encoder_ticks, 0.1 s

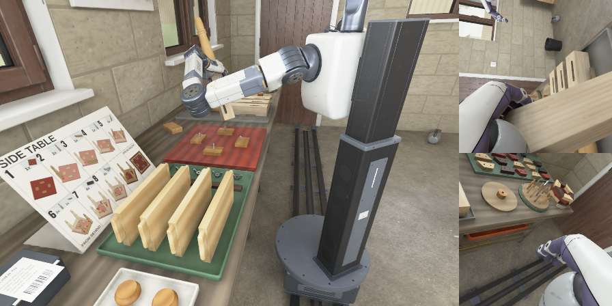R joints 58 60 -28 112 -117 97 -147, 541 -338 1062, 0 0 -100, 100 0 0, 96, tips 15 -12 123, 21 106 124, 4 106 125, -13 107 122, -28 104 102. L joints 43 61 -24 96 106 -65 -88, 594 309 1016, 65 -16 -75, 8 99 -14, 54, tips 17 -12 124, 21 -81 126, 4 -81 125, -12 -81 122, -27 -88 109. Torso joints 648. Base. Camera -652 727 1284, 82 -31 -47, -37 -93 -3
2712,2728,1724,3322,711,3149,380,96,15,-12,123,21,106,124,4,106,125,-13,107,122,-28,104,102,2539,2747,1770,3144,3259,1306,1048,54,17,-12,124,21,-81,126,4,-81,125,-12,-81,122,-27,-88,109,648,0,0,2048

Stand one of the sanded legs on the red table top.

2711,2729,1725,3323,712,3148,380,96,15,-12,123,21,106,124,4,106,125,-13,107,122,-28,104,102,2513,2767,1811,3092,3354,1254,856,39,16,-47,116,21,-61,122,4,-70,123,-12,-76,121,-27,-88,110,648,0,0,2048
